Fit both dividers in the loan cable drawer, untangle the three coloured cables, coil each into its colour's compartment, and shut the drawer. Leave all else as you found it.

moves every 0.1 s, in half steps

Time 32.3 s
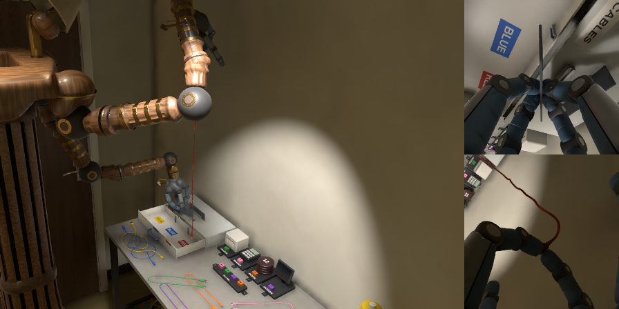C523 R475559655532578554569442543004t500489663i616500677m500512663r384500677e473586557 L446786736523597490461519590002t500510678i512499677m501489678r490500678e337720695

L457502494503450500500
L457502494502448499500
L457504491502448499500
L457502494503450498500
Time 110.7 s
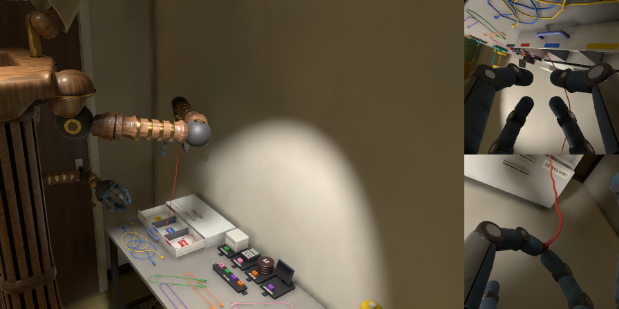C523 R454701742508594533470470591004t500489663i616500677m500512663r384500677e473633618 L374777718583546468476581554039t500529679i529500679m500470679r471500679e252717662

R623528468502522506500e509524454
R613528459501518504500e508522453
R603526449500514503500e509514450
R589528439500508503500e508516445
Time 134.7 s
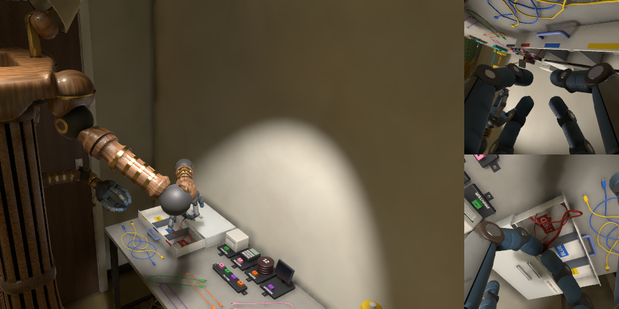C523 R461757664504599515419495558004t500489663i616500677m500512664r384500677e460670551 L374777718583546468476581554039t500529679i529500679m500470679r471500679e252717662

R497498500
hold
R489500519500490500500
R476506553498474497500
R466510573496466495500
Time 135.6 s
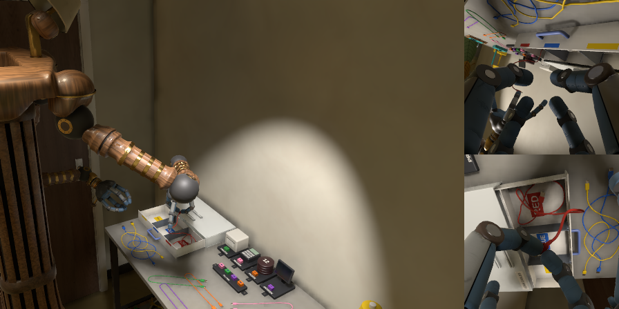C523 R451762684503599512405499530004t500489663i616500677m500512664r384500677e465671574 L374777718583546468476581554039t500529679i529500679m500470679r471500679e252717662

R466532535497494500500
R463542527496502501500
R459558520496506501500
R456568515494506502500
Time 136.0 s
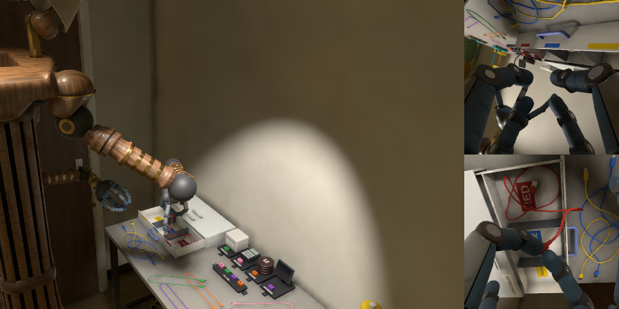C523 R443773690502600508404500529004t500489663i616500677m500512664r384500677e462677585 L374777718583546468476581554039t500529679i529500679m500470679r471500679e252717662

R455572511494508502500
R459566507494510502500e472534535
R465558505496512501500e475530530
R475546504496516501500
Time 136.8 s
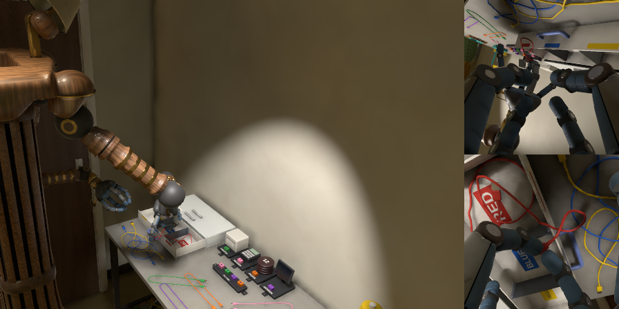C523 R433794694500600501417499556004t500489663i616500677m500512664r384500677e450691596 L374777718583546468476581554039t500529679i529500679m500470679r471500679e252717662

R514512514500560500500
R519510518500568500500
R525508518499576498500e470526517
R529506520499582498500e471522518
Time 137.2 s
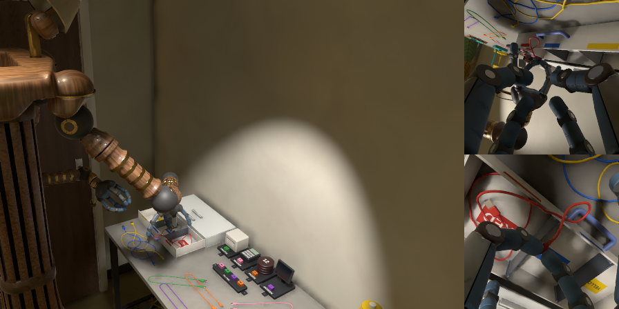C523 R437796698500600500457500590004t500489663i616500677m500512664r384500677e443698598 L374777718583546468476581554039t500529679i529500679m500470679r471500679e252717662

R533502522502588499500e469524519
R527500517502570499500
R513500507502530499500
R502500499502506499500
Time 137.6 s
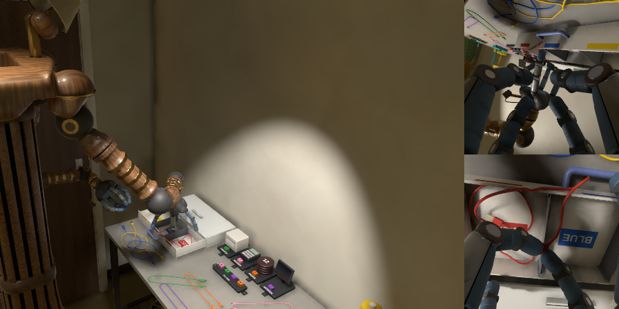C523 R443797702499600500504500600004t500489663i616500677m500512664r384500677e438701601 L374777718583546468476581554039t500529679i529500679m500470679r471500679e252717662

hold
hold
hold
R509490495487510500500
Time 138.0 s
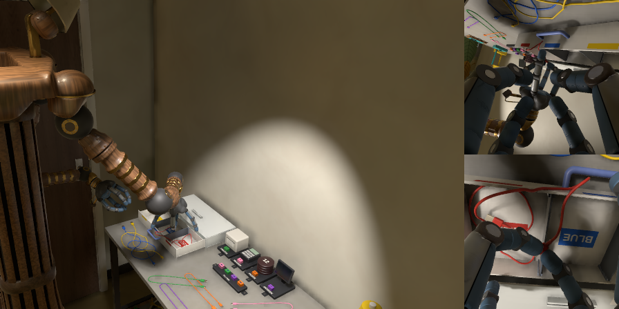C523 R443797702500600500504500600004t500489663i616500677m500512664r384500677e438701601 L374777718583546468476581554039t500529679i529500679m500470679r471500679e252717662

R521484491476520502500
R522482493474524503500
R520484489475524504500
R520486489480526503500
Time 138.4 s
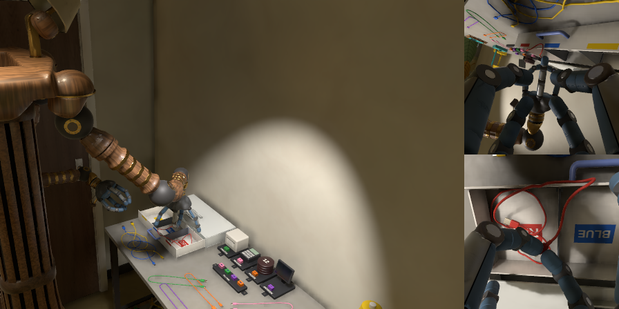C523 R448794700496598482521519596004t500489663i616500677m500512664r384500677e440697612 L374777718583546468476581554039t500529679i529500679m500470679r471500679e252717662

R518490488484526505500
R516492488490526503500
R517494489496528501500
R515498490498532501500
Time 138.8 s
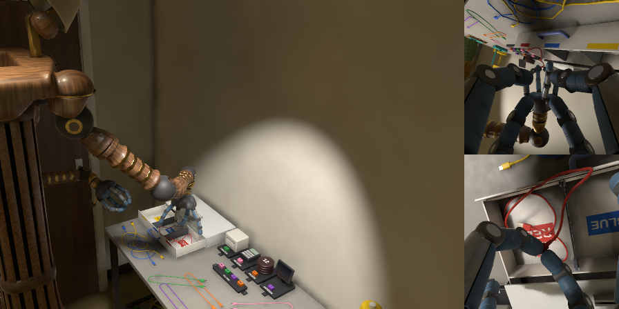C523 R451792697489596475540527588004t500489663i616500677m500512664r384500677e439695617 L374777718583546468476581554039t500529679i529500679m500470679r471500679e252717662

R514502492498536501500e500498497
R511502491500540500500e501502492
R511502491502542499500e497508487
R511504491503542500500e495510484
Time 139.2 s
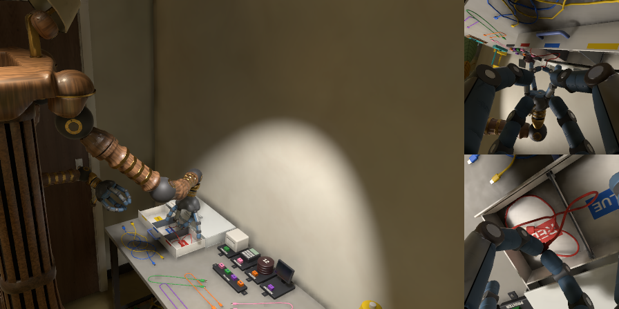C523 R454793696481596479564528571004t500489663i616500677m500512664r384500677e439696614 L374777718583546468476581554039t500529679i529500679m500470679r471500679e252717662

R509506493503542500500
R509506493502540499500
R509506493500538497500
R511508494500534497500
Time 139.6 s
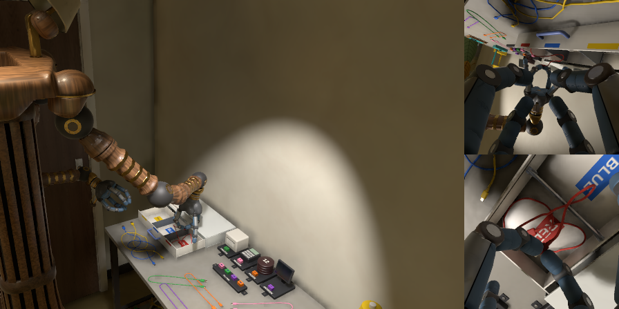C523 R456795695476596487584527548004t500489663i616500677m500512664r384500677e437699610 L374777718583546468476581554039t500529679i529500679m500470679r471500679e252717662

R511508494500530497500
R511508494500524497500
R512508493502514496500
R514510492504502492500
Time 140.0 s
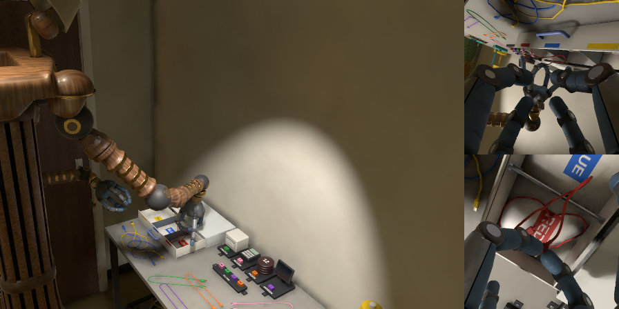C523 R459797695476597492591525532004t500489663i616500677m500512664r384500677e436701608 L374777718583546468476581554039t500529679i529500679m500470679r471500679e252717662

R517512492504494486500
R515516490508484478500e497510474
R515518490512478473500
R513520490513480472500
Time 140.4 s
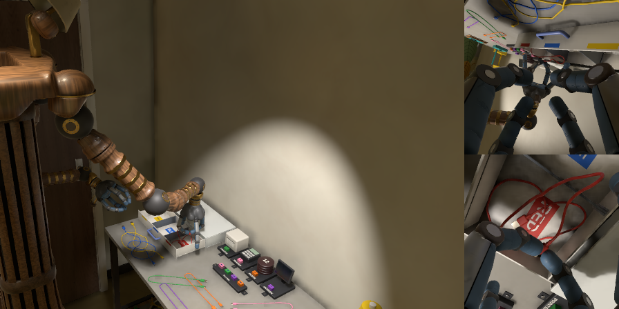C523 R464801693492600496590509542004t500489663i616500677m500512664r384500677e434704601 L374777718583546468476581554039t500529679i529500679m500470679r471500679e252717662

R508520491513486472500
R502524493514488473500
R501526494516490472500
R501530494518492471500e459530456
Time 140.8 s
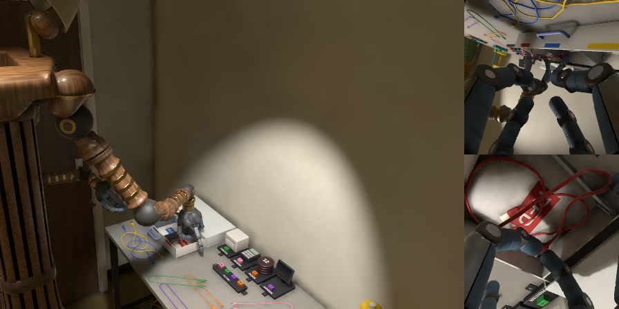C523 R466806692512599508585485551004t500489663i616500677m500512664r384500677e427711591 L374777718583546468476581554039t500529679i529500679m500470679r471500679e252717662

R498530497516494472500
R496518498509498483500
hold
hold
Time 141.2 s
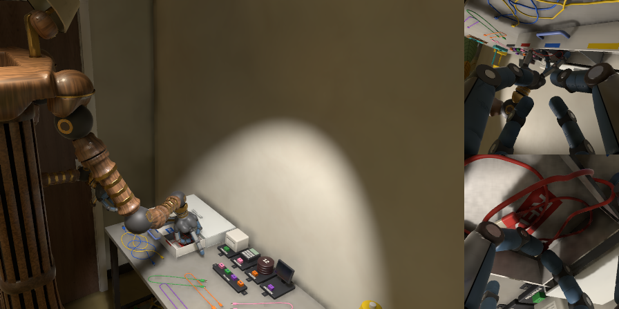C523 R466810692525596516581471551004t500489663i616500677m500512664r384500677e421714585 L374777718583546468476581554039t500529679i529500679m500470679r471500679e252717662

hold
R497502500
R494502499t500505495i508500496m500492493r492500496
R493486498500498500500t500498498i520500489m500500497r480500489
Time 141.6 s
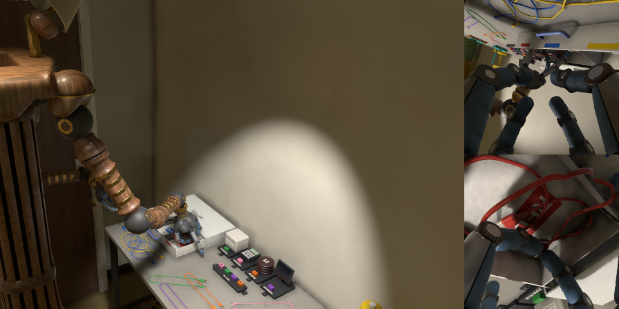C523 R466810693525596516581471551004t500489663i617500676m500512663r383500676e420715585 L374777718583546468476581554039t500529679i529500679m500470679r471500679e252717662

R492464496t500493499i522500487m500506499r478500487
R489440493500500500500t500493500i520500486m500507500r480500486
R487426487t500494501i514500489r486500489e504498473
R488414479t500498501e508496468
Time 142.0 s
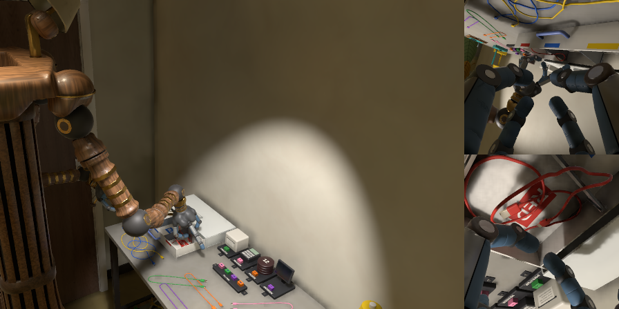C523 R464799691525595516580470551017t500481663i641500661m500518662r359500661e420715580 L374777718583546468476581554039t500529679i529500679m500470679r471500679e252717662

R491410469e510492461
R493414449500500497500e515486442
R492424432502500496500e511484424
R492440419505500493500e525468406
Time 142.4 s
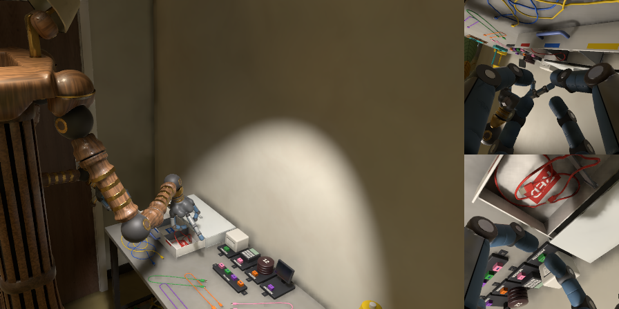C523 R462780681527595518580467551019t500481663i646500658m500519663r354500658e422713567 L374777718583546468476581554039t500529679i529500679m500470679r471500679e252717662

R491456412507500492500e538450393
R490468408507500492500e518452394
R489472409505500493500e494464400
R490476426503500495500e489472422
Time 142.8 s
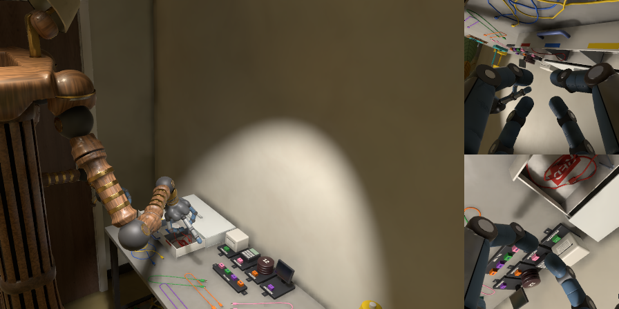C523 R461771662534591523577459549019t500481663i646500658m500519663r354500658e425703542 L374777718583546468476581554039t500529679i529500679m500470679r471500679e252717662

R493482449502500496500e492478448
R496490475500500497500e494488474
Re499496493
R499500498
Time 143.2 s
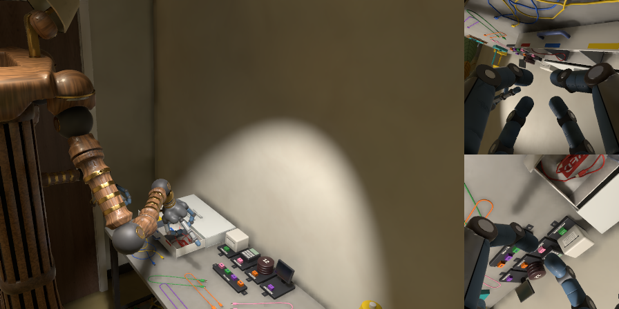C523 R460769655536590525576456548019t500481663i646500658m500519663r354500658e423700535 L374777718583546468476581554039t500529679i529500679m500470679r471500679e252717662

hold
Lt500499500i499500500m500501500
R498498497499496498500 L503500498501500502500t500495500i495500500m500505500r504500500
R498500497495488497500 L510500497502500503500
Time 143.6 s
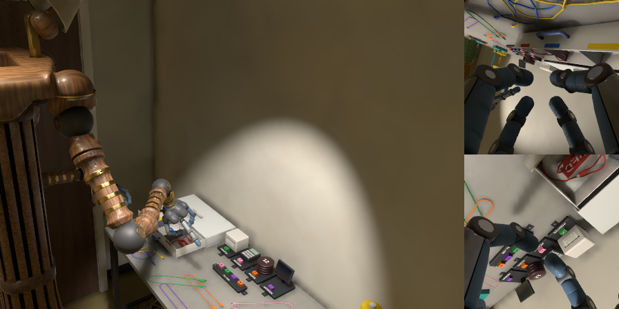C523 R461769655536590524575457549019t500481663i646500658m500519663r354500658e424700534 L374777718583546468476581554037t500528679i528500679m500471679r472500679e252717662

R498502497488478494500 L514500499504500505500t500495500i495500500m500505500r504500500
R496506495484470492500 L516502500504500505500t500495500i495500500m500506500r505500500
R497508492481462492500 L522502498504500505500r505500500
R495508491480456491500 L526502497503498508500t500496498i493500497m500507497r506500497
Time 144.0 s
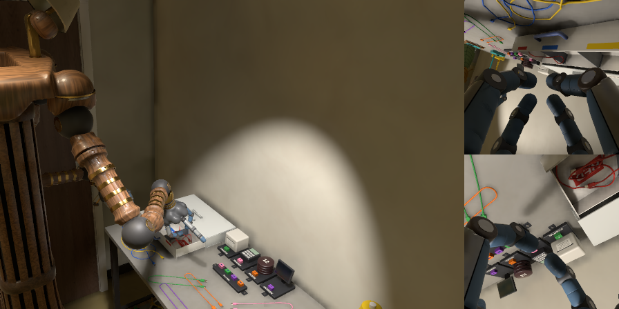C523 R460771654536591522559460570019t500481663i646500658m500519663r354500658e433693535 L379777717581550469473578556024t500521679i522500679m500478679r477500679e254718664

R495508491477454490500 L529502498505498509500t500499500i499500500m500501500r501500500
R494508489475452492500 L532504495506500511500r500500501
R494508489477452493500 L535504495506500511500
R495508491478454492500 L536502497506498511500
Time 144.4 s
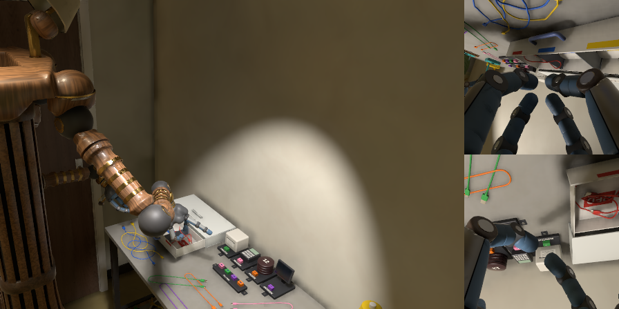C523 R460773651535592519526471592019t500481663i646500658m500519663r354500658e446682538 L386779717577557471467574559021t500520679i520500679m500479679r479500679e258720666

R495508491478452492500 L539504497507498512500
R495506491477452493500 L540504496509498511500
R495506491477454493500e557442539 L540504496509500511500
R495508491478452495500 L542504498507500512500
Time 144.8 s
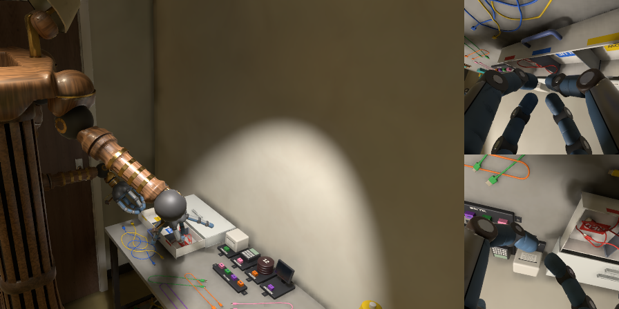C523 R459775649535592516488488599019t500481663i646500658m500519663r354500658e458670545 L395780716572565476460567562021t500520679i521500679m500479679r479500679e264722669

R495508491478452495500 L540504496507498512500
R495508491478452495500 L540504496507498512500
R495508491476452496500 L539504494507498512500
R495508491476454496500 L540504496507498512500
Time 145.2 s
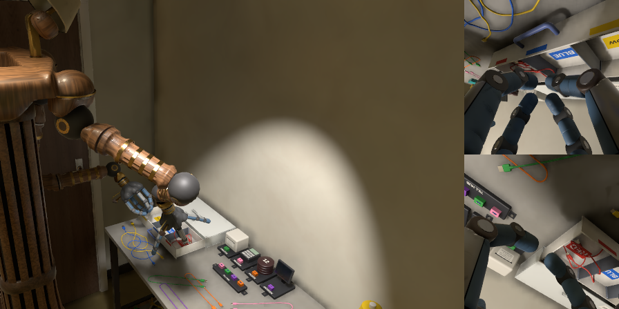C523 R459777647534593513452506587019t500481663i646500658m500519663r354500658e468658555 L405782716565573480453560565021t500520679i521500679m500479679r479500679e272725673

R495508491478452495500 L540504496507500512500
R494508492478452495500e520472538 L542502498507500512500
R494506492476452496500e507492522 L542502495507500512500
R494508489478452497500e503498510 L542504495507498512500
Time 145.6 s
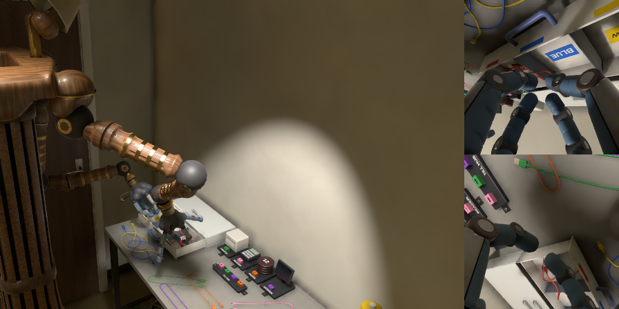C523 R458780645534594509424522561019t500481663i646500658m500519663r354500658e472652563 L415783715558580484448551568021t500520679i521500679m500479679r479500679e282727677

R495508491478452497500e500506503 L540504496507498509500
R495508491478452497500e499506506 L540504496507500509500
R495508491478452497500e496510498 L540504496507498512500
R495508491479452499500e493514495 L540504496507498512500
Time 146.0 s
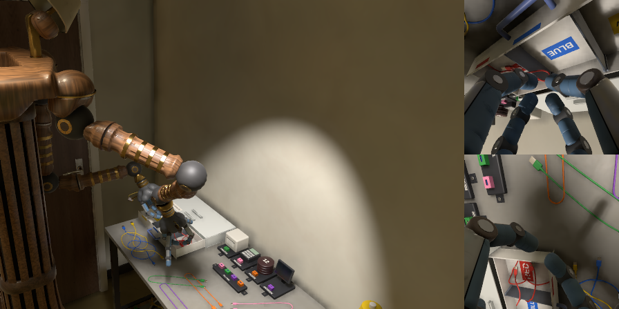C523 R458782642533594505408531523019t500481663i646500658m500519663r354500658e471654564 L424785715551586489443543570021t500520679i521500679m500479679r479500679e293728680

R494508492479452499500e495514497 L540504496507500512500
R494508492479452499500e498508504 L537502496507500512500
R494508492479452499500e501504507 L536502497507498509500
R494508492479450499500e497508502 L532504498506498508500
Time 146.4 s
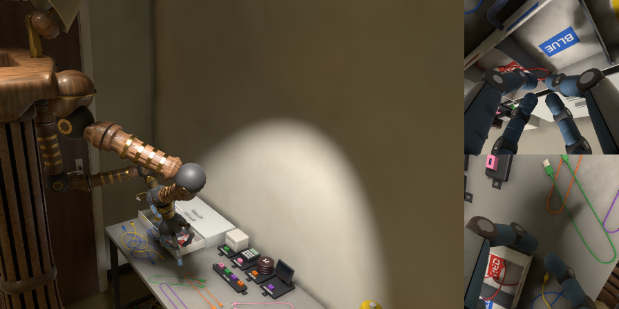C523 R457784640532595502407532482019t500481663i646500658m500519663r354500658e471655564 L433786714543590494439534571021t500520679i521500679m500479679r479500679e304728683

R495510491480450501500e500502510 L529504498505500509500
R495512491480452501500e500504510 L529500498505500509500
R497530492483464501500e486534496 L523500497505498506500
R496556495490478500500e473558491 L516500498504500505500
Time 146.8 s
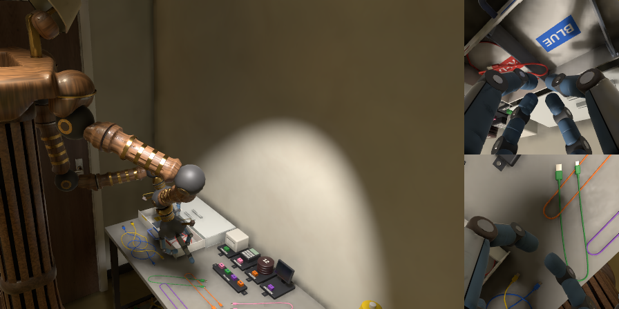C523 R457789638531595499419526447019t500481663i646500658m500519663r354500658e470659564 L440787714537593498436527572021t500520679i521500679m500479679r479500679e314727685

R496558498497490500500e478548502 L512502498502500503500
R494542499499496498500e487530510 L510500500502500503500
R496522501 L506500501
L501498502
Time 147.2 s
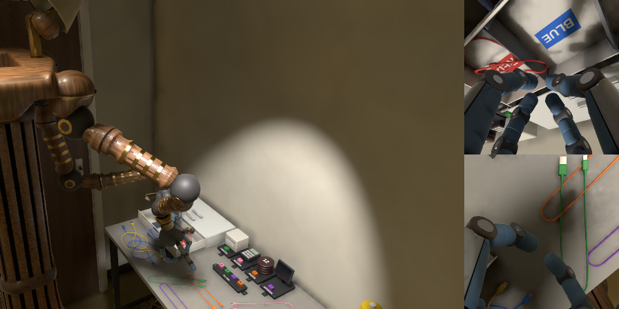C523 R457799638532595498422525442019t500481663i646500658m500519663r354500658e466667565 L443788714535594499436524573021t500520679i521500679m500479679r479500679e317726686

hold
R497498500 L497498500
hold
R497510500 L502508499
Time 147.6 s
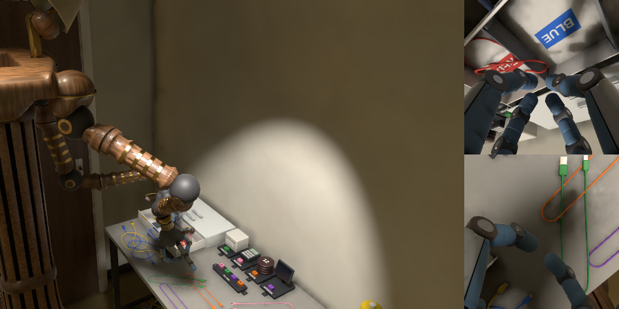C523 R457799638532595499422525442019t500481663i646500658m500519663r354500658e466667565 L443788714535594499436524573021t500520679i521500679m500479679r479500679e318726686

R497528500e483528495 L506520501
R496540501e469548484 L508528501
R496546501e470548491 L510530500
R493542498e477536500 L509530498
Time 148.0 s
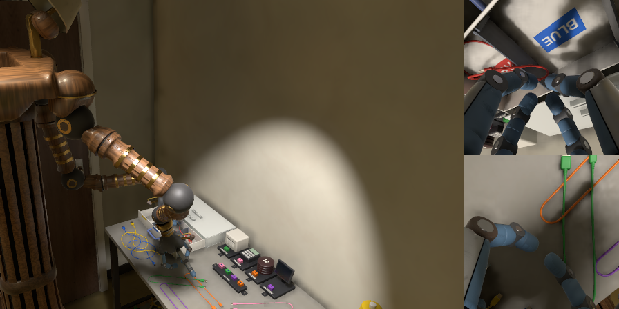C523 R456809638531595498422525442019t500481663i646500658m500519663r354500658e461675563 L446795713535594499436524573021t500520679i521500679m500479679r479500679e320725686

R485532494 L510532500
R477518487 L508530501
R473506483 L506526501t500499500i499500500m500502500r502500500
R472498481 L504514499t500495500i495500500m500506500r506500500
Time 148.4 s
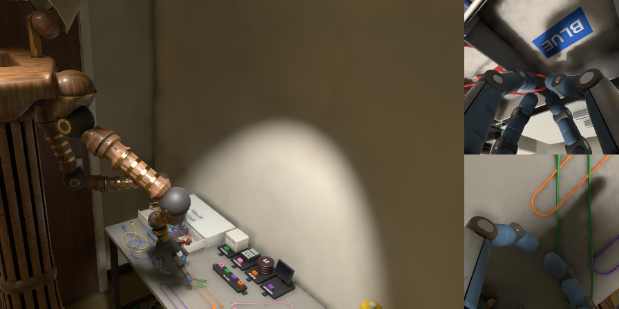C523 R452812635532595499422525442019t500481663i646500658m500519663r354500657e458679562 L448801714534594499436524573020t500520679i520500679m500480679r480500679e323725687

R472498481500500500500 L499504498
R483488491 Lt500495500i495500500m500506499r506500499
R498474501 Lt500495500i494500500m500506499r507500499
R511460501 Lt500495500i495500500m500506500
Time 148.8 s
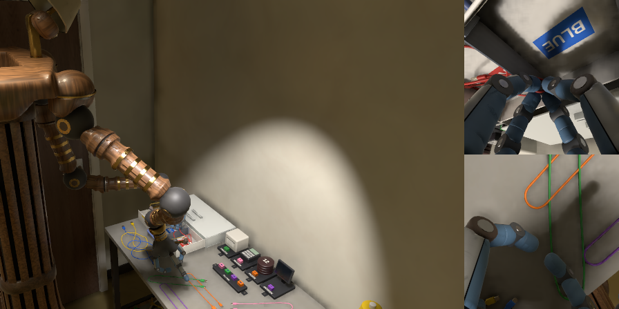C523 R450809633532595499422525442019t500481663i646500658m500519663r354500657e458677560 L448802713535594499436524573009t500514679i515500680m500486680r486500679e323725687

R521452494 Lt500495500i494500500m500506500r505500500
R520456489 Lt500494499i493500499m500507499r506500499
R517468489 Lt500493499i491500498m500510500r507500499
R509482493 Lt500492499i491500500m500509500r509500501
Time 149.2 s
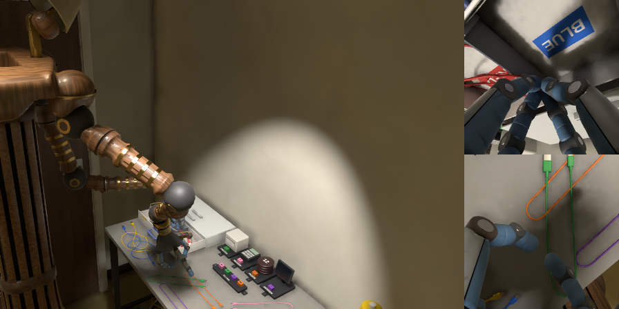C523 R455800631532595499422525442019t500481663i646500658m500519663r354500657e462670556 L448801713535594499436525573003t500512681i513501682m500489683r488500682e323725687

R500492497 Lt500496498i494499497m500507497r509500500
Lt500491495i486499494m500514494r512500493
Lt500489494i481499492m501519491r518500490
hold
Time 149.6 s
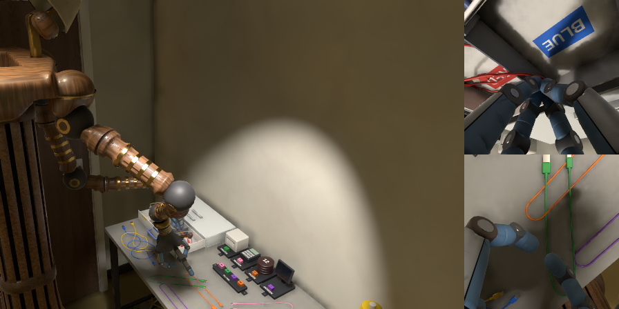C523 R455800631531595499422525442019t500481663i646500658m500519663r354500657e463669556 L448801713535594499436525573000t500509680i511500684m499489684r489500683e323725687

hold
Li483500491
hold
hold
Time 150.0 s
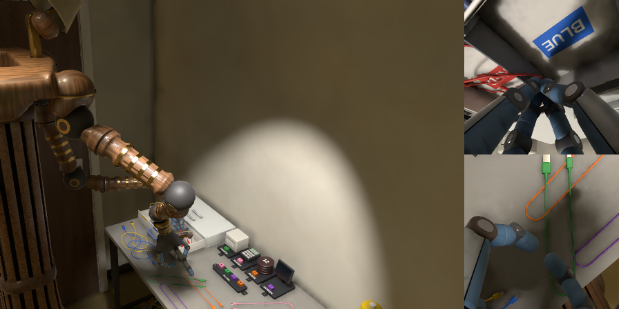C523 R455800631531595499422525442019t500481663i646500658m500519663r354500657e463669556 L448801713535594499436525573000t500509681i510500684m499489684r489500683e323725687

R497498502
hold
hold
hold
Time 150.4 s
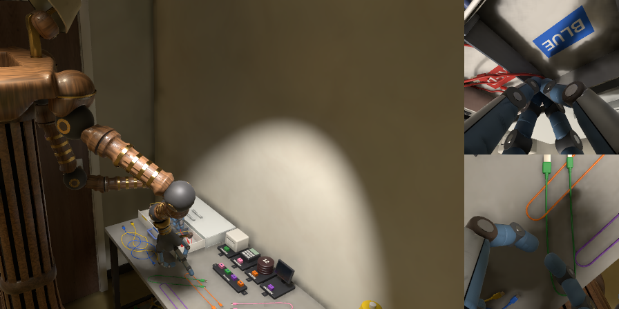C523 R455800631531595499422525442019t500481663i646500658m500519663r354500657e463669556 L448801713535594499436525573000t500509681i511500684m499489684r489500683e323725687

hold
hold
R504492486502500499500t500497500m500503500e497494480 L497488500
R513484472506500498500 L500476497500500503500
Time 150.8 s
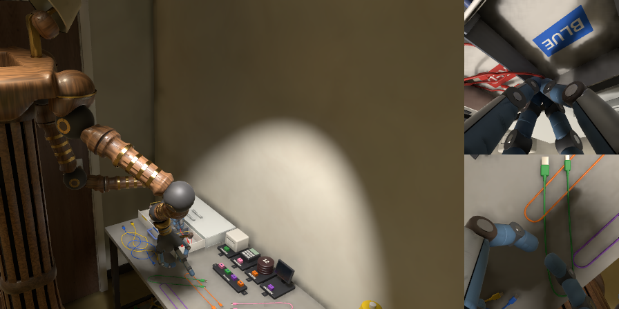C523 R456799629532595500422526442021t500480663i646500658m500520663r354500657e462669554 L448800713535594499436525572000t500509681i511500684m499489684r489500683e323725687

R522476454510498497500 L509474485501500507500t500491495i484500492m501517492r515500492
R529470441513498494500e483464411 L519482472500500510500t500493496i487500494m501514493r512500494
R536466430515498493500e469462394 L523492464500500513500i488500494
R538462426515498493500e457462388 L526498462501500514500m501513494
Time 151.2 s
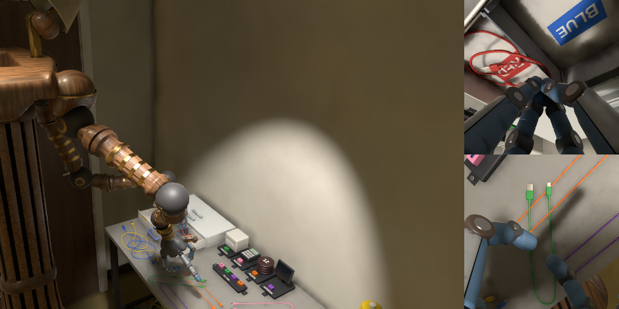C523 R464792616535593510424535444024t500478663i646500658m500522663r354500657e459661535 L453797707527596499434519573000t500510681i511501684m499491683r489501683e330723687

R540460425515498493500e441464381 L525506464501500514500
R541462426517496492500e428468384 L522514470500500513500
R536464433515496493500e427470399 L516520475499500508500
R528468442513498494500e442470424 L511524481501500504500i487499494m501513494
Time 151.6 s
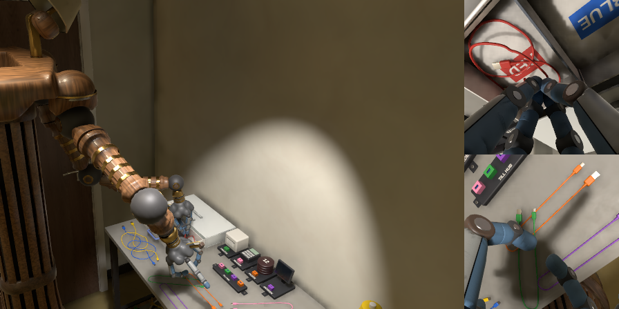C523 R473784601539590521427544447024t500478663i646500658m500522663r354500657e444653510 L457801700518598499432513573000t500510681i511501684m499491683r489501683e341719687

R522476457511500494500 L506524488m501512494
R513484472508500497500 L503520495
R507492487 L500512500
hold
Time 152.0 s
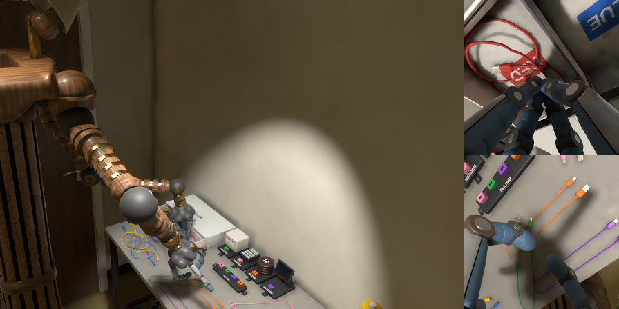C523 R477782595541588525429548449024t500478663i646500658m500522663r354500657e439648502 L458805699518598500432512573000t500510681i511501684m499491683r489501683e343718687

hold
hold
hold
hold
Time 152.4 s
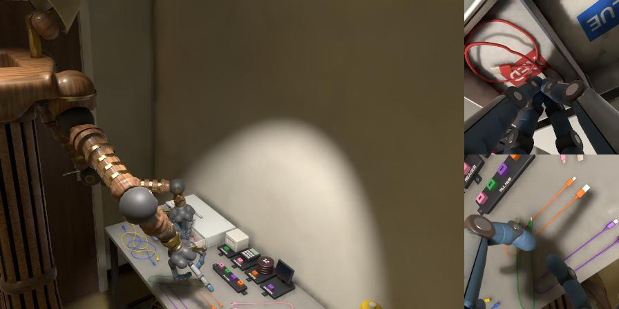C523 R477782595541588525428548449024t500478663i646500658m500522663r354500657e438648502 L458805699518598500432513573000t500510681i511501684m499491683r489501683e343718687

hold
hold
L498496501
hold
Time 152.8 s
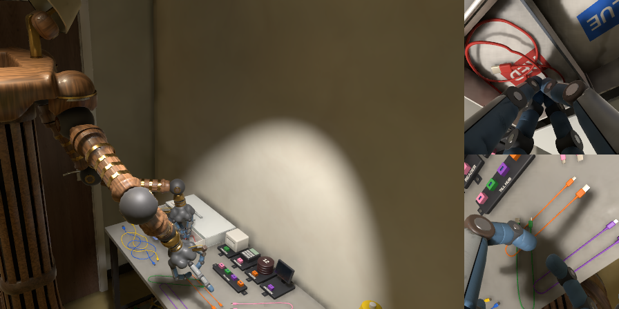C523 R477782595541588525428548449024t500478663i646500658m500522663r354500657e438648502 L459805699518598500432513573000t500510681i511501684m499491683r489501683e343718687

L497498500
hold
hold
hold
L499498498i488499494m501511495r511499494
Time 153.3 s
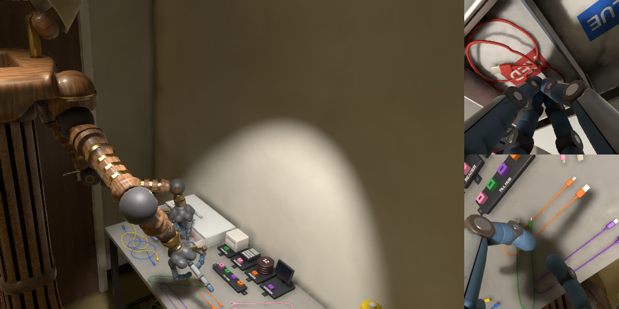C523 R477782595541588525428548449024t500478663i646500658m500522663r354500657e438648502 L458805699518598500432513573000t500510681i511501684m499491683r489501683e343718687

L500496497t500498497i494499495m501506497r506499495
L500482497t500506498i504499496m501495498r496499496
L499464498t500514500i514499499m500487496r489499497
L494448499500498500500t500511499i510498495m500484495r488499497
